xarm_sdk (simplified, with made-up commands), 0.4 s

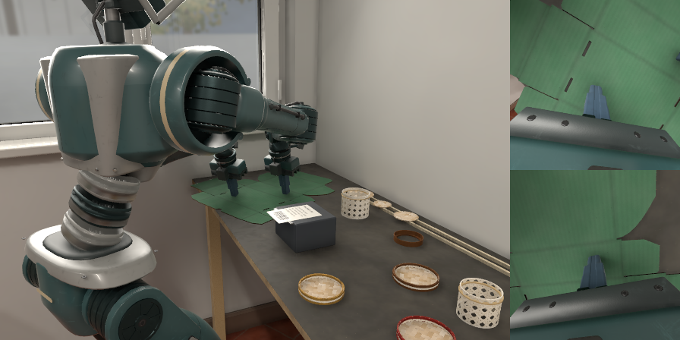R 596 0 17, 22 0 -98, -3 -100 0, 0. L 481 126 17, 31 6 -95, 15 -99 -1, 0. Base. Camera -416 -701 454, 74 61 -29, 63 -78 -2
right.set_servo_cartesian([596.3, -0.3, 16.8, -179.8, -12.8, -1.9])
right.set_gripper_position(0)
left.set_servo_cartesian([481.2, 126.0, 17.3, -179.3, -18.2, 8.2])
left.set_gripper_position(0)
base.move(0.0, 0.0, 0.0)

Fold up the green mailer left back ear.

right.set_servo_cartesian([597.1, -0.7, 4.7, -179.7, -12.8, -1.9])
right.set_gripper_position(2)
left.set_servo_cartesian([505.5, 147.1, 35.3, -178.5, -20.3, 4.8])
left.set_gripper_position(3)
base.move(0.0, 0.1, 0.0)
